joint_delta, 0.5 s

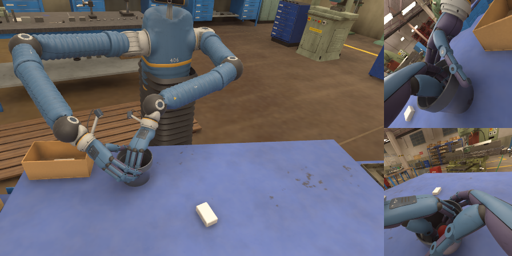R joints -56 110 47 90 160 -28 -5, 796 -476 950, 7 81 -58, 100 -8 0, 116, tips 15 -38 132, 23 104 142, 6 101 142, -10 97 138. L joints 96 -12 -94 64 59 -47 46, 786 -463 906, 15 -14 -98, -71 67 -21, 40, tips 15 -12 145, 23 -67 142, 6 -66 142, -10 -62 137. Torso joints 285. Camera 1412 -626 1540, -70 43 -57, 47 88 8

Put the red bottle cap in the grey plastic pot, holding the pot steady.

R499500501500501500499495t500512506i499489501m500489500r500498500 L497500499500497501502504t500502500i500499500m500498500r500498500
